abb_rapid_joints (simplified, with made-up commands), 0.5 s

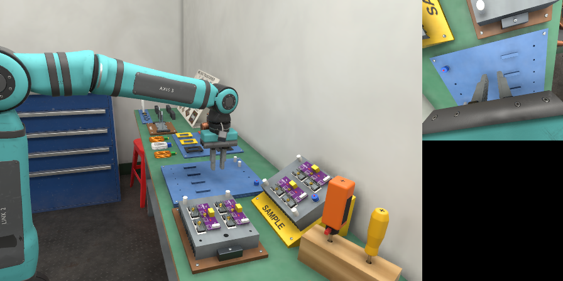R joints 29 1 103 0 76 -76, 583 -293 79, -1 0 -100, -73 68 1, 20. Base. Camera -185 -689 497, 82 45 -36, 49 -87 3
MoveAbsJ [29.2,1.0,103.4,-0.2,76.1,-76.3], v10, fine, tool0;
g_MoveTo 20.5;
Set_base [0.0,0.0,0.0];

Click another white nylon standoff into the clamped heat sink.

MoveAbsJ [23.2,15.2,87.6,0.1,77.3,-70.4], v400, fine, tool0;
Set_base [0.1,0.1,0.0];
